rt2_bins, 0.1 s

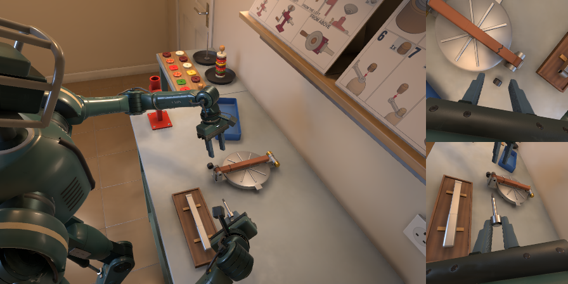R 513 -110 131, 27 81 -52, 80 12 59, 19. L 549 198 98, 15 -23 -96, -86 -51 -1, 46. Base. Camera 311 -555 841, 21 72 -66, 97 -24 5

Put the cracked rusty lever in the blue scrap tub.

0 128 128 128 128 128 128 254 131 126 130 125 127 142 149 128 128 128
